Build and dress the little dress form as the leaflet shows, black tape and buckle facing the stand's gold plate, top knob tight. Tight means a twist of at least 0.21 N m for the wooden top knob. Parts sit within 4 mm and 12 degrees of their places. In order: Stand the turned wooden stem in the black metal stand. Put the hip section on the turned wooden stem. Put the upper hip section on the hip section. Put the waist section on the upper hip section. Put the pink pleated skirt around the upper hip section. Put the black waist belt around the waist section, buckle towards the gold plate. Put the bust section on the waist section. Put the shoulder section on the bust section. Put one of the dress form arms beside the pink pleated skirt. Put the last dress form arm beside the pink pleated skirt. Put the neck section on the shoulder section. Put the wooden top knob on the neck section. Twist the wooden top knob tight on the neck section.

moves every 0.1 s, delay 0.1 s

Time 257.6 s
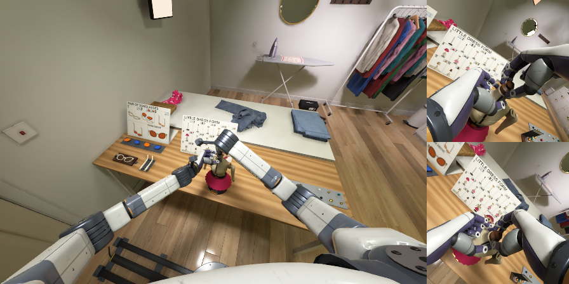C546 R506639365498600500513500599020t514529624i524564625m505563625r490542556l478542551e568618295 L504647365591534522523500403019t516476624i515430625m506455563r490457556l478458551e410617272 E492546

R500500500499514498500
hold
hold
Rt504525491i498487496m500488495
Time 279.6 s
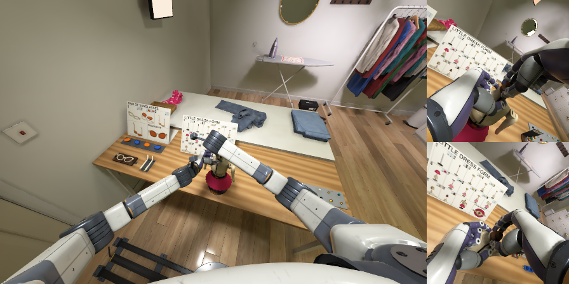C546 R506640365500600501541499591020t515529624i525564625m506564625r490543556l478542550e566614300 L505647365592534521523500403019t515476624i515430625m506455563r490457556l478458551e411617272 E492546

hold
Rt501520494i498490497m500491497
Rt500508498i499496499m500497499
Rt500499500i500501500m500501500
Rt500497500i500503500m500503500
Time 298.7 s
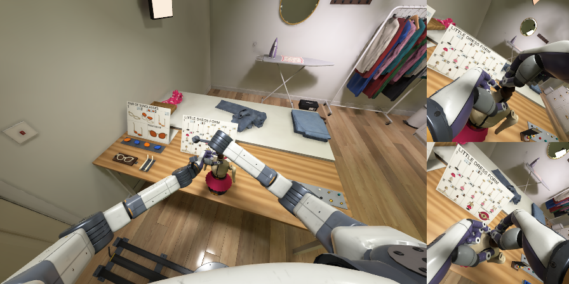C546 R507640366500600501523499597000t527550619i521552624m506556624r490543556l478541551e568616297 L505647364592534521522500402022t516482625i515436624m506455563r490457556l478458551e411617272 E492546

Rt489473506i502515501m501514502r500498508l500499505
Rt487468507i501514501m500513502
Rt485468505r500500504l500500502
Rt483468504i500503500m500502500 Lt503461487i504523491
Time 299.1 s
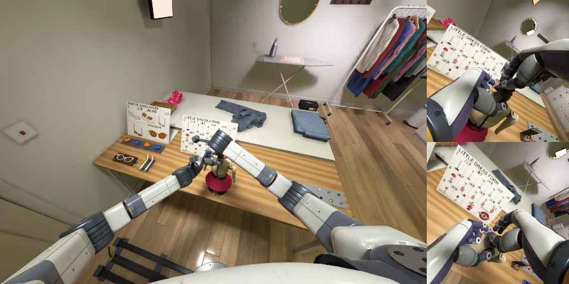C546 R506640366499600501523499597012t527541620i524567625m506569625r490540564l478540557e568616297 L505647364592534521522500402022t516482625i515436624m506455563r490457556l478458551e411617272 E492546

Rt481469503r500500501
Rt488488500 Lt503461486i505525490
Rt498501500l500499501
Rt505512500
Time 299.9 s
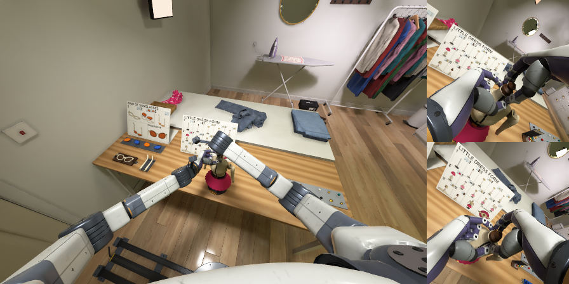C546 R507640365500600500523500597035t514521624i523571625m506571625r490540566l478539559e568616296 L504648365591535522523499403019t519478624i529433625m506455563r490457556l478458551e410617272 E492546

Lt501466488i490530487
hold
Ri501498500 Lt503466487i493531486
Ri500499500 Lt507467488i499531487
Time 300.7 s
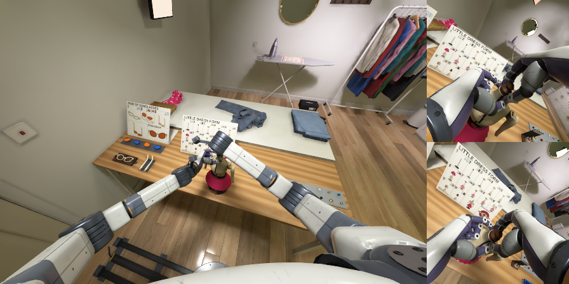C546 R507641365500600500523500597030t515524624i523569625m506570625r490540566l479539559e568616296 L504647365591534521523500403019t516476624i522431626m506455563r490457556l478458551e410617272 E492546

R501500500500464500500t500499500i501500500m500500501r500500501
R502500501500455500500i501501501 Lt508467487i498532486
R501500500500453500500t500498501m500501500
R500500500500451501500
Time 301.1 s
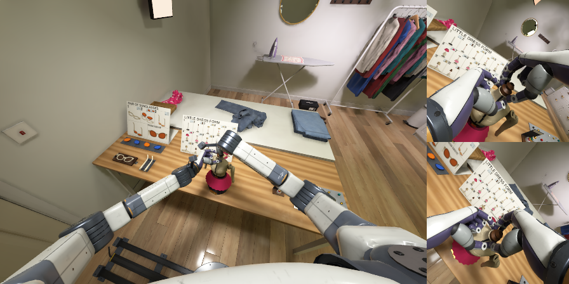C546 R507641365501600500483500599028t515526624i524569625m506569626r490540566l479539559e579613296 L504647365591534521523500403019t516476624i521431626m506455563r490457556l478458551e410617272 E492546

R500500500500451501500 Lt510467487i500532487
R501500501500452501500
R501500501500456501500
R500500501500471501500i499499500
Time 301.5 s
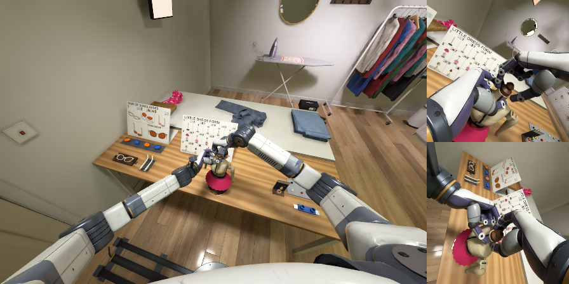C546 R507641365501600500425501566030t515524625i524570626m506569625r490540566l479539559e589605299 L504647365591534522523500403018t517476624i522431626m506455563r490457556l478458551e410617272 E492546

R500499501500487501500m500501501 Lt509467488i498533486
Ri499499499
R500500500t500506500i500493500m500497501
Ri500494500m500495500 Lt512467487i502531487
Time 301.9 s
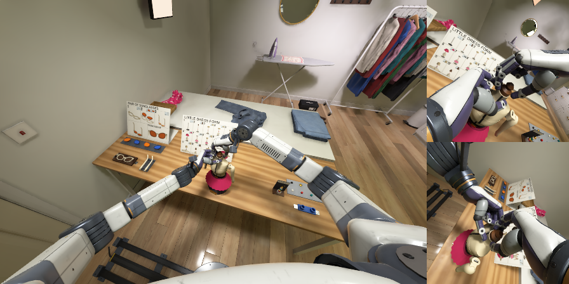C546 R507641365500600501410500544030t515524625i523569626m506569625r490540566l479539559e589602302 L504646365591534522523501403018t516476624i519431625m506455563r490457556l478458551e411617272 E492546

Rt500506500i500500499m500495500
Rt500506499i499495499m500497499r500500499 Lt513466487i505529489
Rt501519494i499488497m500491496r500500497l500501498
Rt502525491i498485496m500488495l500500497 Li503530488
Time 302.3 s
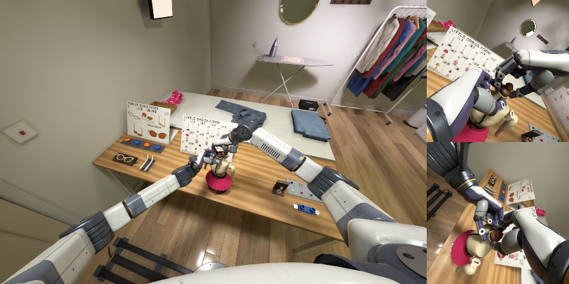C546 R507641365500600501410500544024t515528625i524567625m506567626r490540566l479539559e589602302 L504646365591534522522501403019t517476624i517431625m506455563r490457556l478458551e411617272 E492546

R501501500500503500500t503528489i498485495m500487494r500500497l501500497 Lt506467487i497534485
R501501499500515500500t503529489i498485495m499486494r500500497l501500498 Li498533486
R501500500500526500500t503529488m499485493r500500497l501501498 Lt510467487i503530488
R501500501500521500500t505530488i497484495m499483493r500500497l500500498
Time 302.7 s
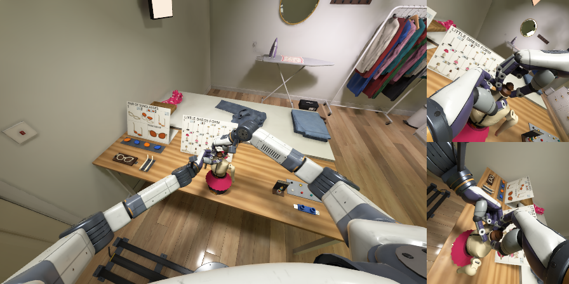C546 R507641365500600501414499551021t514529624i525565626m506567626r490540562l479539556e589602301 L504647365591534522523501403018t518476624i517431625m506455563r490457556l478458551e411617272 E492546

Rt508531487i496483494m500483493r500500497l500500498
Rt510532487i496483494l500500498
Rm499483492r500501497l500501498
Rt510532486
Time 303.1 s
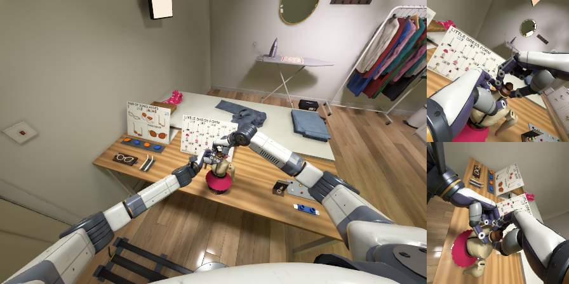C546 R507641365499600501425499566020t511530624i525564626m506566625r491540559l479540553e589604299 L505646365592534521522501403018t518476624i515431625m506455563r490457556l478458551e411617272 E492546

hold
Rt511532486i496482494r499501499l500501499
R500500500499509499500
R500501500499523499500 Lt508467487
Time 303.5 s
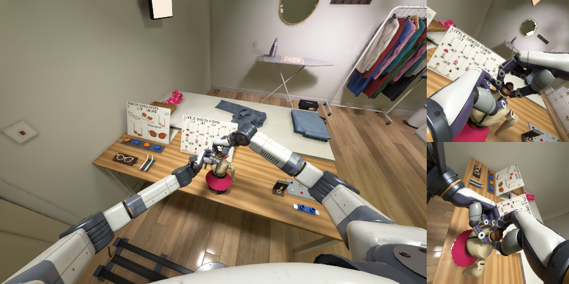C546 R507641365500600501425499566020t512530624i524565626m505566625r490541557l478541551e589604299 L504646365591534521522501403018t519476624i516431625m506455563r490457556l478458551e411617272 E492546

R499501500499525500500i497481493m500484493r500502499
R499500500500515500500
R500500500t514532486
hold
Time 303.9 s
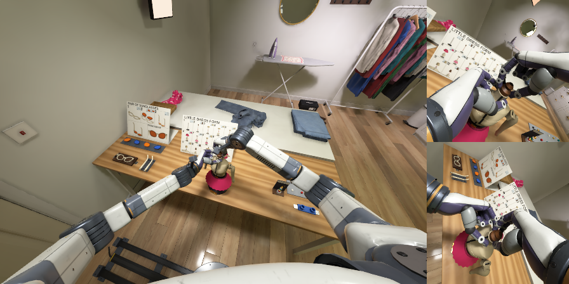C546 R507641366500600501444499583019t509531624i525563625m505565625r490543556l478541551e587607298 L504646365592534521522501403018t518476624i516431625m506455563r490457556l478458551e410617272 E492546

Rt516532486
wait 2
R500500500499511500500t517532485
R500500500499519500500
R499500499500516500500
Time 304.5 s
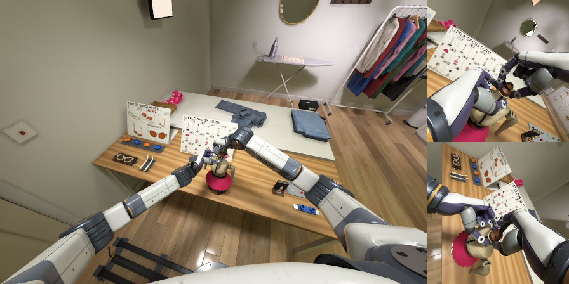C546 R507641366500600501448499585018t510531624i525564625m505564625r490543556l478541551e587608298 L504646365592534521522501403018t518476624i516431625m506455563r490457556l478458551e410617272 E492546

Rt518532485i495481492
Lt507467488
hold
hold
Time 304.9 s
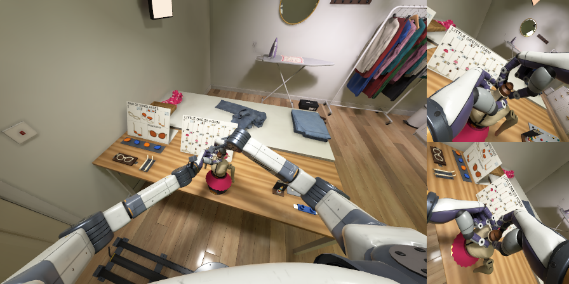C546 R507641365499600501459499591018t510531623i525564625m505564625r490543556l478541551e585610297 L504646365592534521522501402018t518476624i516431625m506455563r490457556l478458551e410617272 E492546

R498500500499511499500
R498500500499519500500t519533485i495480493
R498500499499516500500
Rt519533484i496479492m500488494
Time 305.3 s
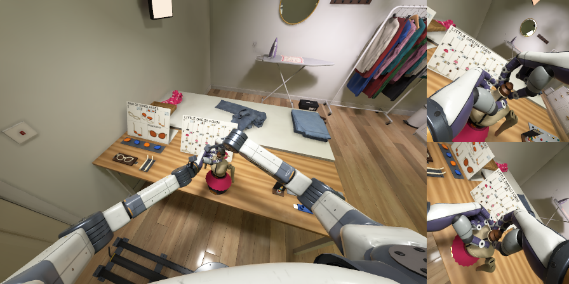C546 R507641366500600501473499596018t511531624i524565626m505563624r490543556l478541551e582611297 L504646365592534521522501402018t518476624i516430625m506455563r490457556l478458551e410617272 E492546

hold
hold
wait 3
Rt517533485i495477491m501489496
hold
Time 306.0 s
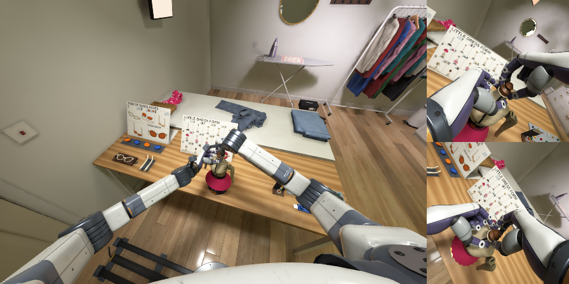C546 R507641366500600500476500597018t513531624i525566626m505562624r490543556l478541551e581612297 L504646365592534521522501402019t517476624i516431625m506455563r490457556l478458551e410616272 E492546

hold
hold
hold
Rt509518494i499488497m500495498
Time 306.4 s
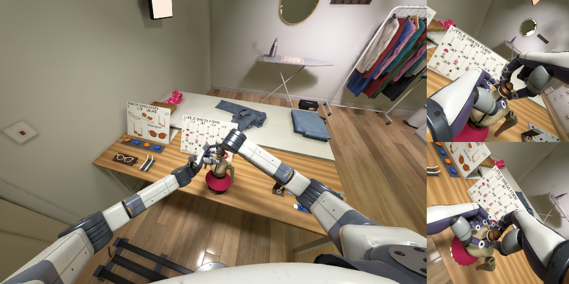C546 R507641366500600501476500597019t515530624i523566626m505562624r490543556l478541551e581611297 L504646365592534521522501402019t517476624i516431625m506455563r490457556l478458551e410616272 E492546

Rt499500500i501500500m499500500
Rt500498500i500502500m500502500
Rt501496500i499504500m500505500
Rt502489499i499510499m501511500r500499502l500499501
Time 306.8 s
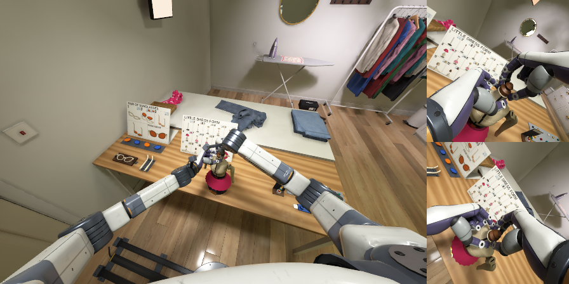C546 R507641365500600500476500597022t514528624i524568626m505563624r490543556l478541551e581612297 L504646365592534521522501402018t517476624i516431625m506455563r490457556l478458551e410617272 E492546

Rt502489500m501513501r500497503l501497503
Rt500493500i500503500m501507501r500499505l500498505
Rt500499500i501500500m500501500r500499504l500499503
R500495501t499502500m500499500l500500502
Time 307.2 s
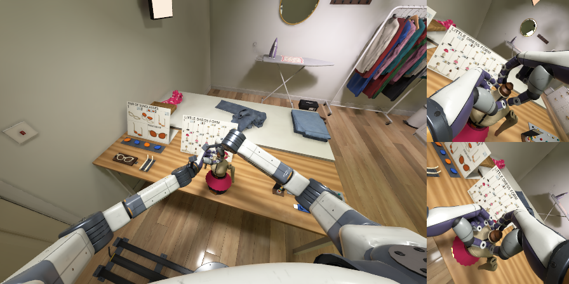C546 R507641365500600500476500597043t516517624i523575625m506576625r490541559l479539554e581612297 L504646365592534521522501402019t518476624i516431625m506455563r490457556l478458551e410617272 E492546

R500485501m500499500r500500502l501500502 Lt506467488i504531488
R500472501r500500502e501489511
R500462501r500500502l501500502
R500465501r500500502l500500502 Lt504483496i502516496
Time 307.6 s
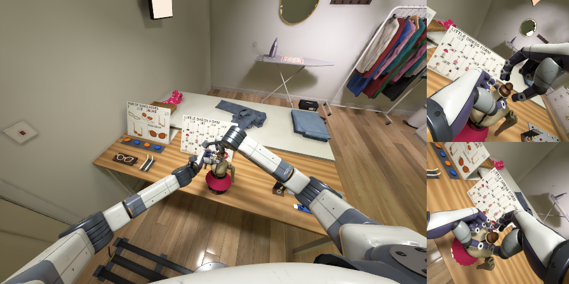C546 R507635365500600500476500597040t515519624i524574625m506574625r490541563l479539557e581610299 L504646365592534521522501402019t516476624i514431625m506455563r490457556l478458551e410617272 E492546

R500482501r500500502 Lt501500500i501500500
Rr500500502l500500501 Lt501502500i500498500
Lt501503500i500496500
Lt499510500i499490500m500501503r500501502l500501501
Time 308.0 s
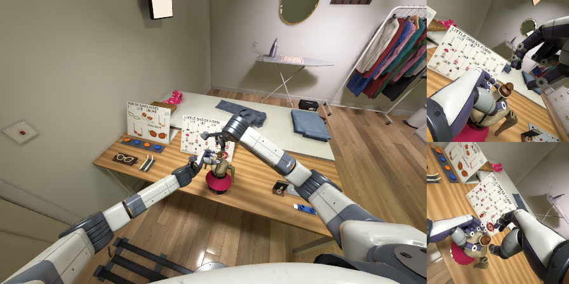C546 R507626365500600500476500597040t515519624i524574625m506574625r490541565l479539559e580607302 L504646365592534521523500403022t517479625i516429625m506455563r490457556l478458551e410617272 E492546

Lt498509499m500501506r500503503l500501503
Lt498506500i500496500m500500506r500502506l500501503
Lt498500500m500500506r500501504l501501505
R503493491 L496498499t499498500m500501505l500500503
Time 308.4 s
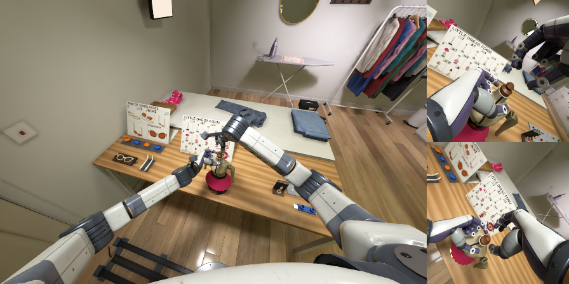C546 R507626365500600500476500597040t515519624i524574625m506574625r490541566l479539559e580606302 L504647365591534522523500403035t516488624i515420625m506456568r490460559l478459554e410617272 E492546

R509481476 L489496498m500501504r500500502l500500503
R513473466 L481493496r500500502
R514473466 L475490493r500500502
R510480475 L470488492m500500501r500500502l501500501
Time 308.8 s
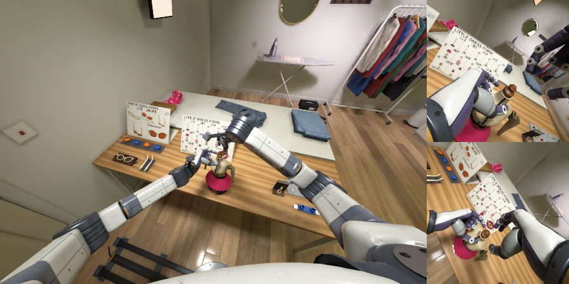C546 R509620357500600500476500597040t515519624i524574625m506574625r490541566l479539559e584606300 L500645364591534522523500403033t515486624i515421625m506457573r490460563l478460558e406615271 E492546

R504491488 L466488492r500500502
L464487493r500500502
L464487493l500501501
L468488493
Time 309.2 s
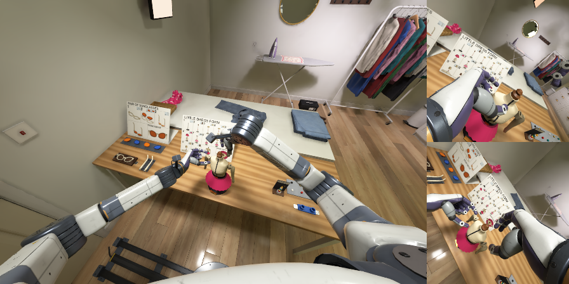C546 R512614351500600500476500597040t515519624i524574625m506574625r490541566l479539559e586605300 L487640361591535522523500403032t515486624i515421625m506457574r490460565l479460559e394610267 E492546

L473490493
L482493495
R501500500 L491496498
hold
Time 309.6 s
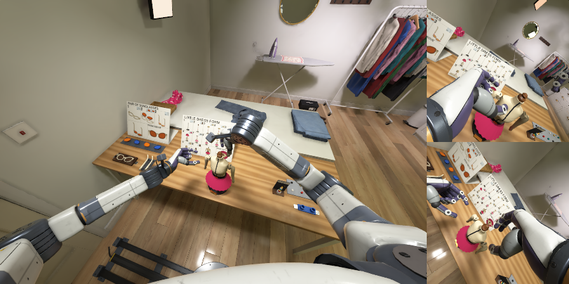C546 R512614351500600500476500597040t515519624i524574625m506574625r490541566l479539559e586605300 L476636358591534522523500403032t515486624i515421625m506457574r490460566l478461559e385604263 E492546

hold
hold
hold
hold
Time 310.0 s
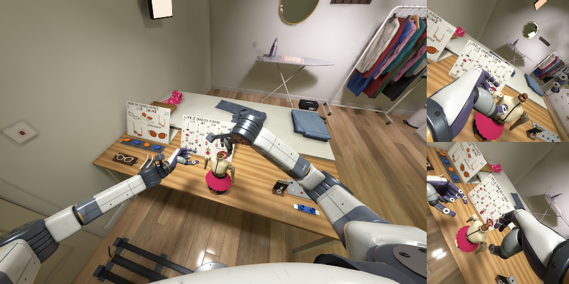C546 R512615351500600500476500597040t515519624i524574625m506574625r490541566l479539559e586605300 L476636358591534522523500403032t515486624i515421625m506457574r490460566l478461559e385604263 E492546

hold
hold
hold
hold
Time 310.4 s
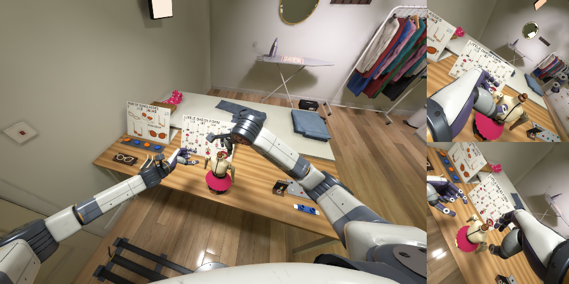C546 R512615351500600500476500597040t515519624i524574625m506574625r490541566l479539559e586605300 L476636358591534522523500403032t515486624i515421625m506457574r490460566l478461559e385604263 E492546

hold
hold
hold
hold
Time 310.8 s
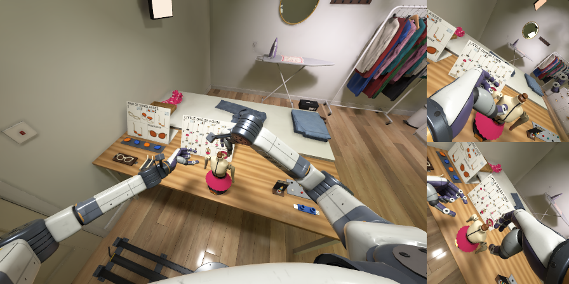C546 R512615351500600500476500597040t515519624i524574625m506574625r490541566l479539559e586605300 L476636358591534522523500403032t515486624i515421625m506457574r490460566l478461559e385604263 E492546

done
